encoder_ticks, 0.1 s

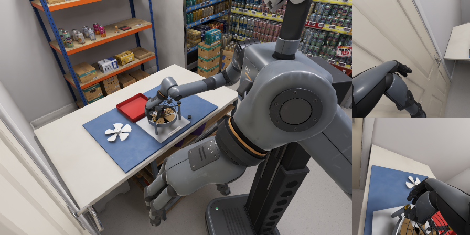R joints -7 41 -12 116 21 -63 31, 510 -338 165, -1 1 -100, 100 -8 -1, 21, tips 17 28 123, 25 66 124, 6 65 125, -13 40 67. L joints -5 88 50 121 94 -97 28, 429 416 615, 0 0 -100, -100 0 0, 96, tips 17 13 122, 29 -106 123, 6 -107 125, -18 -107 121. Torso joints 862. Base. Camera 459 602 946, -6 -76 -65, -99 12 -5
1965,2518,1915,3363,2286,1330,2404,21,17,28,123,25,66,124,6,65,125,-13,40,67,1988,3050,2621,3421,3117,939,2372,96,17,13,122,29,-106,123,6,-107,125,-18,-107,121,862,0,0,2048

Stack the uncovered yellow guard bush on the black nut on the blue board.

1963,2509,1906,3346,2273,1350,2403,12,17,32,123,25,62,124,6,60,124,-13,40,67,1988,3050,2621,3421,3117,939,2371,96,17,13,122,29,-106,123,6,-107,125,-18,-107,121,862,0,0,2048
